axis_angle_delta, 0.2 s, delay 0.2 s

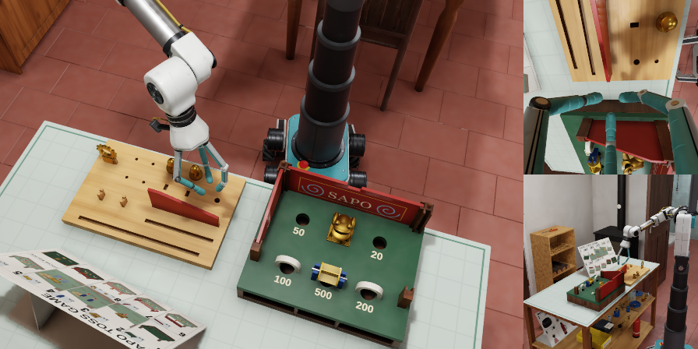R 524 -303 174, 20 23 -95, -67 74 4, 28, tips 0 -20 199, 17 10 200, -18 10 200. Base. Camera 1144 -161 1241, -53 -2 -85, -7 100 2

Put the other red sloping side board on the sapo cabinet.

position: -0.2 -5.0 -2.1; rotation: 0.18 -0.12 0.98 20.5; gripper: 2.8; thumb: 0.0 0.1 0.0; index: 0.0 0.0 0.0; middle: 0.0 0.0 0.0
base: 0.0 0.0 0.0
